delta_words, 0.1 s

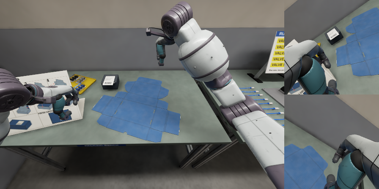R 101 299 575, 0 100 0, 0 0 100, 23, tips 24 27 134, 25 86 136, 9 54 93. L -320 393 306, 0 100 0, 0 0 -100, 22, tips 24 -27 133, 25 -86 136, 8 -54 93. Base. Camera 582, 0 70 71, 100 0 0

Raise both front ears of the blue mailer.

R right 0 tipaway 0 close 2t500502499i500497499m500500499 L right 0 tipaway 0 close 3t500497499i500503498m500500498 B490478510
